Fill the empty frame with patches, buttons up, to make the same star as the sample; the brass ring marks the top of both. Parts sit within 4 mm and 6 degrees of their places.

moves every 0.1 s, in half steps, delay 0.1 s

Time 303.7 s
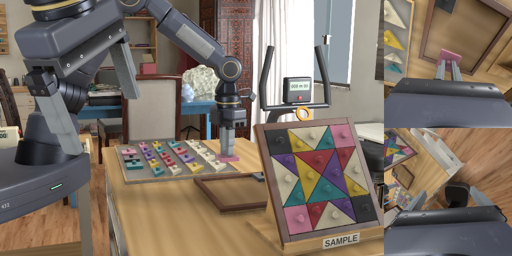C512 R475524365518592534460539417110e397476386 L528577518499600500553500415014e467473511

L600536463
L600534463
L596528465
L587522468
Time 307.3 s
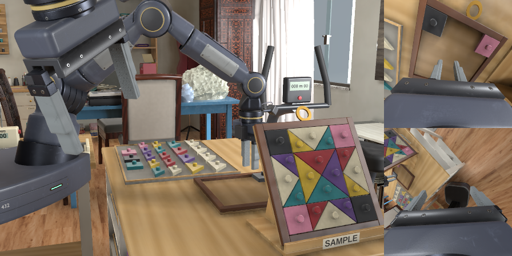C512 R475523365518592534460539417110e397476386 L537585525501600500554500416028e475482513

L408500569e464456538
L410500567e466460539
L411498568e466464542
L410498570499498502500e465466544
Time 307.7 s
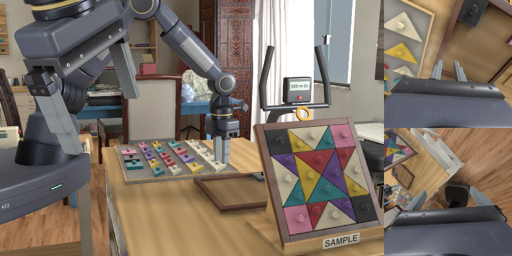C512 R475523365518592534460539417110e397476386 L515585542501600500554500416028e464468524

L411498568
L411498568
L410500570
L410500570
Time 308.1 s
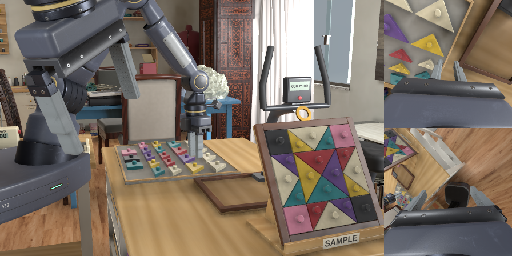C512 R475524365518592534460539417110e397476386 L496585557500600499555499416028e455462535

L411498568502498501500
L410498570
L412500567
L411500568
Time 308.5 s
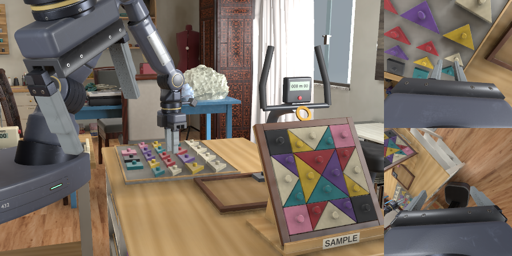C512 R475524366518592534460539417110e397476386 L479585570500600500555500417028e449460542

L410498570500498500500
L410498570
L411500568
L415504566
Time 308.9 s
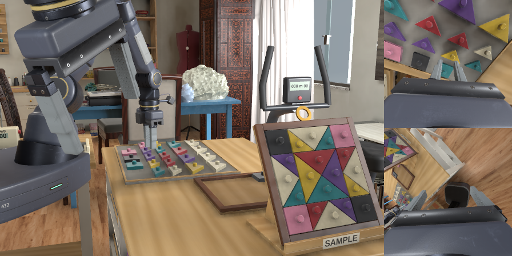C512 R475523366518592534460539417110e397476386 L458585587500600500556500417028e440458552

L420510563
L436520549
L454526535
L474518518
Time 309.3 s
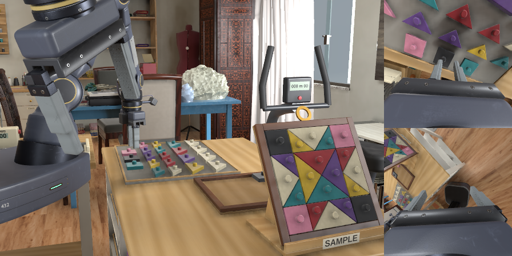C512 R475523366518592534460539417110e397476386 L444589597500600500556500417028e441462560

hold
hold
hold
L500518500
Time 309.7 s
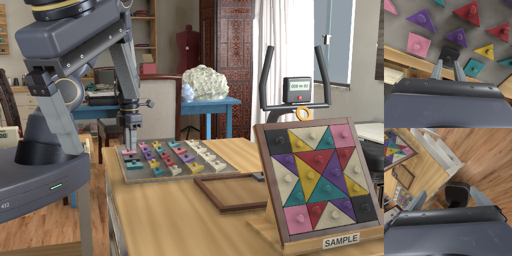C512 R475524366518592534460539417110e397476386 L443589598500600500556500417028e441462561

L500536500
L497534500
L497520500500500500485
L497508500
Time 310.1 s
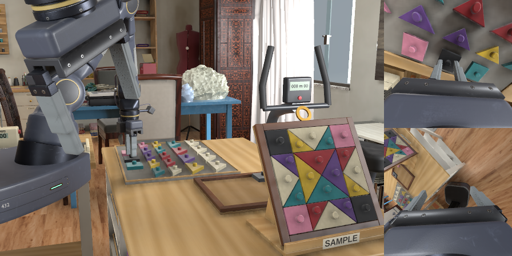C512 R475524366518592534460539417110e397476386 L443596598500600500556500417028e444466564

hold
hold
hold
hold
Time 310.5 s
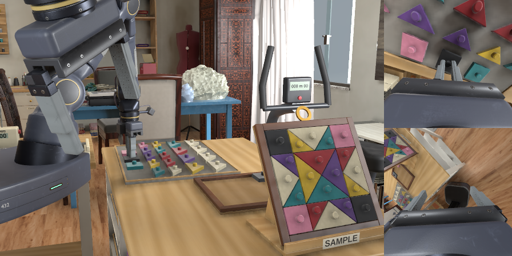C512 R475524366518592534460539417110e397476386 L443596598500600500556500417014e445467565

L498494499500500500497
L498472499
L500448497
L507448488
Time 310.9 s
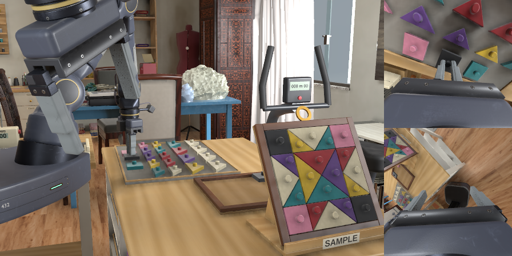C512 R475523366518592534460539417110e397476386 L443592598500600500556500417014e444465563

L518462473
L536478452
L553488432
L562494417
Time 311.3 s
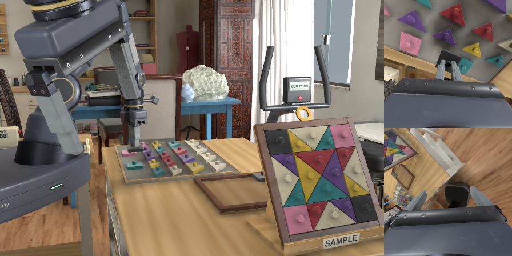C512 R475523366518592534460539417110e397476386 L450585590500600500556500417014e438458555

L565498414
L566500412
L570500407e523498460
L570498407e530500453
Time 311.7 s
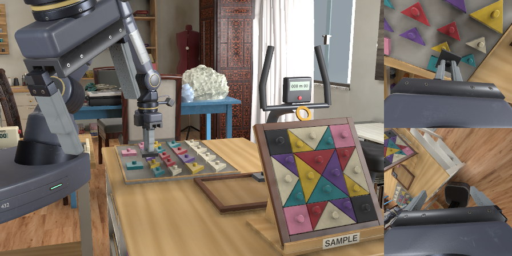C512 R475524366518592534460539417110e397476386 L466585568499600500556501417014e440456546

L568498409
L568498409
L568498409
L570498407
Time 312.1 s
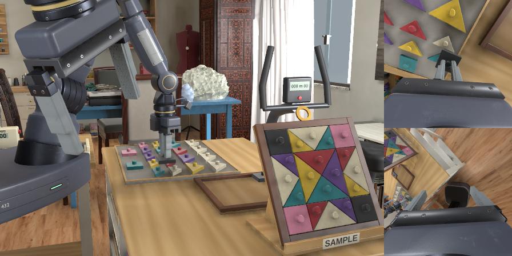C512 R475524365518592534460539417110e397476386 L480585551499600500556501417014e445457538

L568498409
L569498412
L568498409
L567498410500498497500
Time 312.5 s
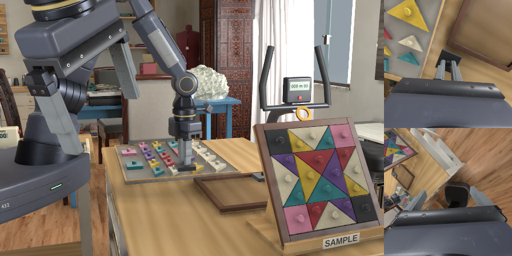C512 R475524365518592534460539417110e397476386 L495585531499600500556501417014e452460525

L568498409
L567500410498500499500
L568500413
L565502416
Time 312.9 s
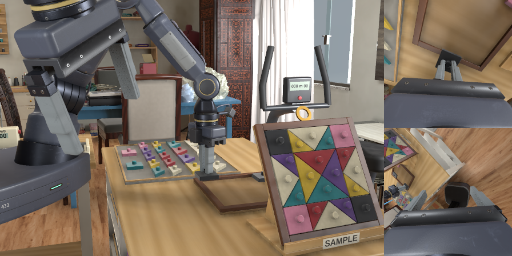C512 R475524365518592534460539417110e397476386 L510585511500600500557500418014e458465511

L560506420
L547514438
L532518457
L517514480
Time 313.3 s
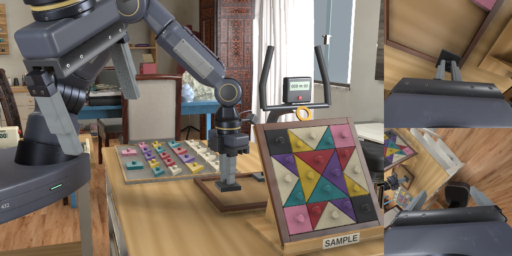C512 R475524365518592534460539417110e397476386 L522587495500600500557500418014e464474501

L505504494
hold
hold
L499514502
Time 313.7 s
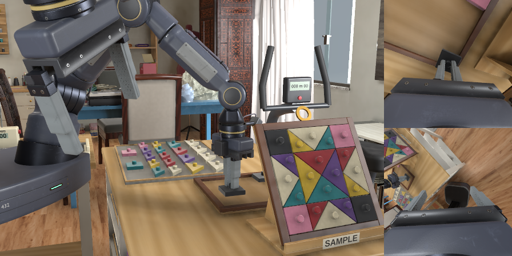C512 R475523365518592534460539417110e397476386 L524588493500600500557500418014e466476499

L500528503
L499528502
L497520500
L496514499
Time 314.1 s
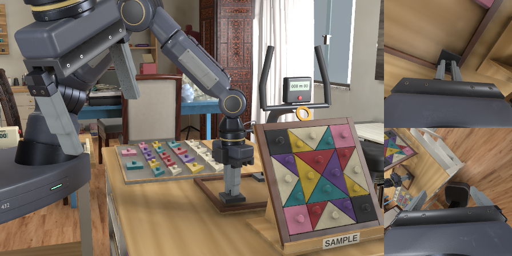C512 R475524365518592534460539417110e397476386 L524594493500600500557500418014e468479498

L497512498
L497508498
L498502499500500500514
L497500500
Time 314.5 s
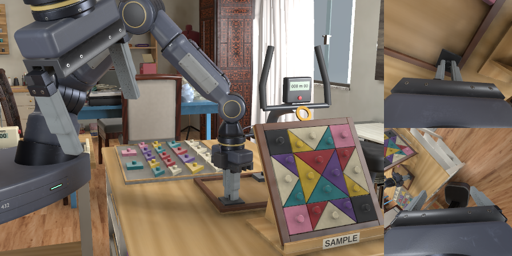C512 R475524365518592534460539417110e397476386 L524596493500600500557500418014e469480498

hold
hold
L499494502
L499470502
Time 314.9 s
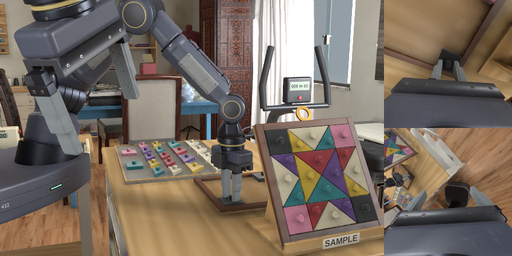C512 R475524365518592534460539417110e397476386 L523596493500600500557500418028e469481497

L498446503e477474500
L489448514
L478464529
L466478552
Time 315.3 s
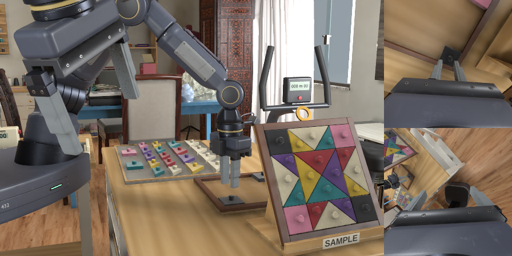C512 R475524365518592534460539417110e397476386 L522587495500600500557500418028e465475499

L452486571
L441494586500498500500
L436498592
L438500593
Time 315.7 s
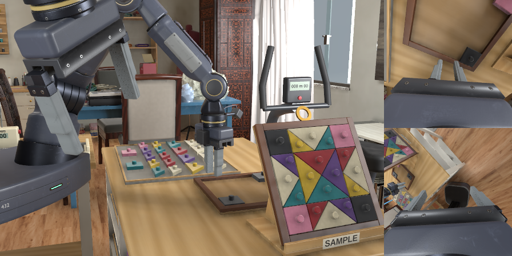C512 R475523365518592534460539417110e397476386 L510585513500600500557500418028e459466511

L438500593500498500500
L436498592
L436498592
L436500592502498501500
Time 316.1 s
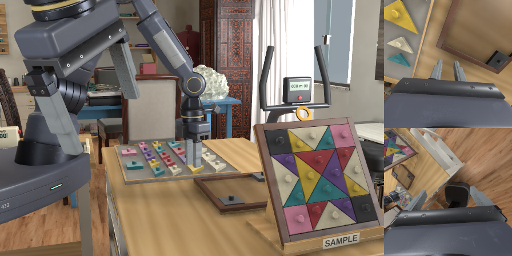C512 R475524365518592534460539417110e397476386 L498585531501600499558499419028e455461521

L436500592
L435498594
L435498594
L437498590500498500500
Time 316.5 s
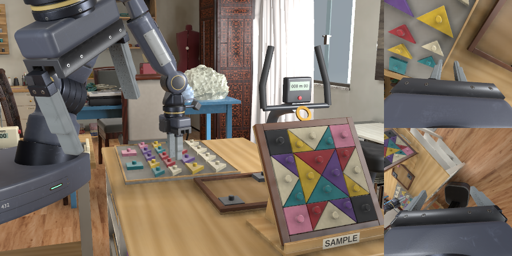C512 R475524365518592534460539417110e397476386 L484585551501600500559500419028e449458535

L437500590
L436500592
L436500592
L437498590502498501500
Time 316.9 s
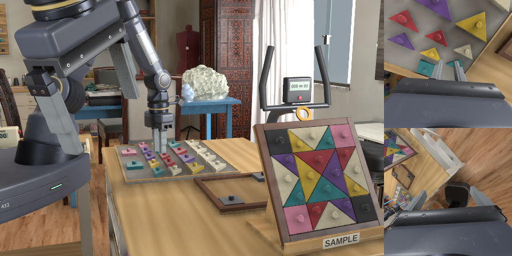C512 R475523366518592534460539417110e397476386 L468585574501600500559499420028e441457548

L438498593
L436500592
L435500594
L435500594500498500500
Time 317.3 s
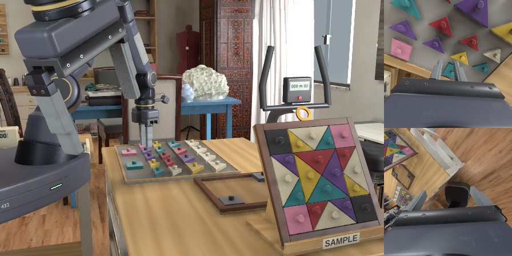C512 R475524366518592534460539417110e397476386 L456585592500600500560500420028e440459553

L436500592
L437504590
L443510582
L452520567
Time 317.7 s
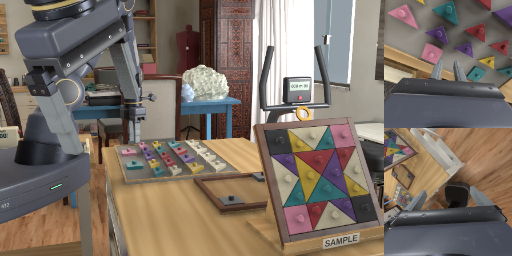C512 R475523366518592534460539417110e397476386 L443586612500600500561499421028e442464563

L465524546
L482516524
hold
hold
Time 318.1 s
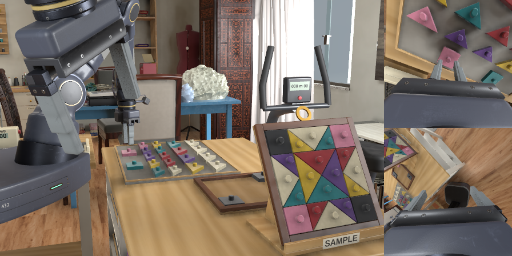C512 R475523366518592534460539417110e397476386 L437590620500600500561499421028e444470571

L497498498500498500500
hold
L498502499
L498518499
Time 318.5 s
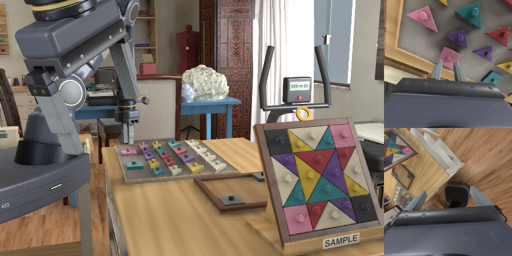C512 R475524366518592534460539417110e397476386 L437590620500600500562500421028e444470571

L498534499
L497532500502500501500
L497520500
L498508499
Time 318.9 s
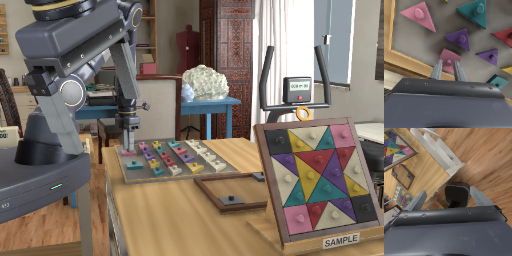C512 R475523366518592534460539417110e397476386 L437596620500600500561500421028e446474574

hold
hold
L497500500500500500485
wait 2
L498498499
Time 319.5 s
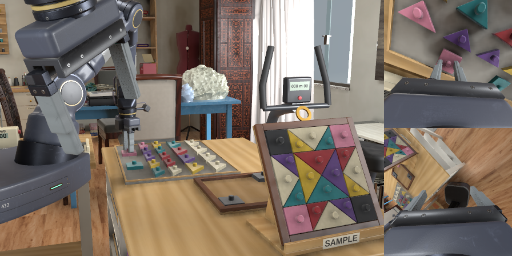C512 R475524366518592534460539417110e397476386 L437597620500600500561500421021e446475575

hold
L498498499500500500497
L497484500
L497456500
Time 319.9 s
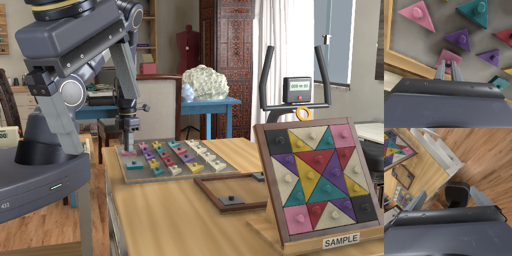C512 R475524366518592534460539417110e397476386 L437596620500600500561501421014e446474575

L503444492
L512454481
L529470464
L546484445
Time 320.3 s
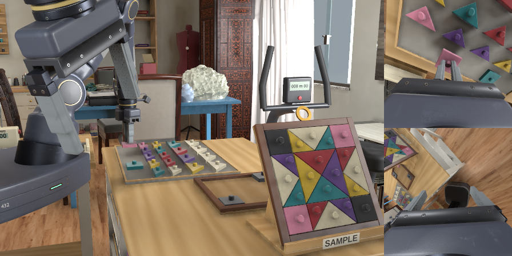C512 R475524366518592534460539417110e397476386 L439587618500600500561501421014e443468568

L560492430e504476455
L567496420e505480454
L568498419
L568500419498500499500
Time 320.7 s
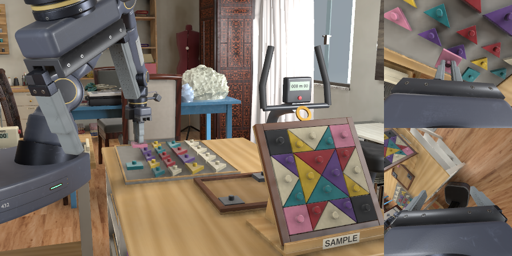C512 R475524366518592534460539417110e397476386 L452585603499600500561501421014e443462559

L572498417
L568498419
L570498417
L571500416
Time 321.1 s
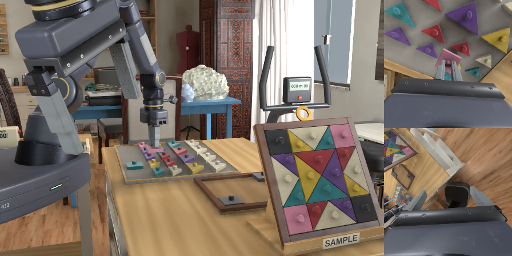C512 R475524366518592534460539417110e397476386 L467585585500600500561500421014e444460551

L571500416
L570498417
L571498416
L571498418
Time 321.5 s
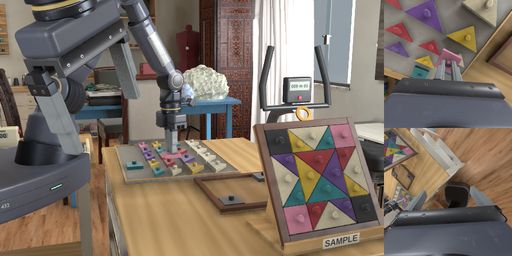C512 R475524366518592534460539417110e397476386 L483585567499600500561500421014e450460542

L572498417e536514442
L570498417
L568502419
L566504422
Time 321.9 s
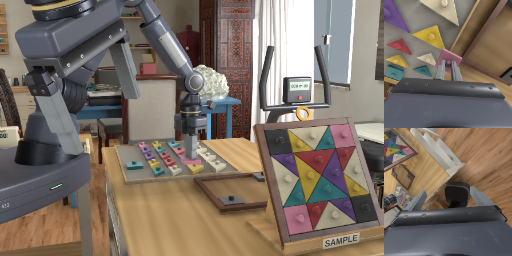C512 R475524365518592534460539417110e397476386 L501585546499600500561500421014e459464526

L555510436
L543518450
L524518468
L510508487
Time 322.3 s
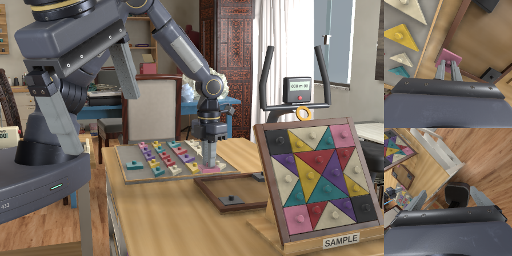C512 R475524365518592534460539417110e397476386 L512587534499600500561500421014e464468520

hold
hold
hold
L497514500501498498500
